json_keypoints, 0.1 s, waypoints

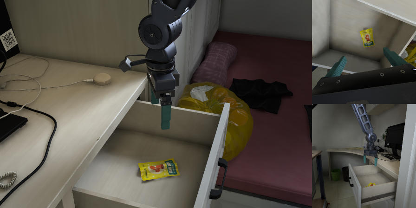R 771 -205 777, 0 0 -100, 51 -86 0, 110. Camera 550 510 1271, 26 -80 -53, -95 -31 0
{"arm": {"points": [771.6, -204.9, 896.5, 738.2, -148.6, 776.7, 804.0, -260.8, 776.3]}}

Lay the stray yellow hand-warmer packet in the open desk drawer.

{"done": true}
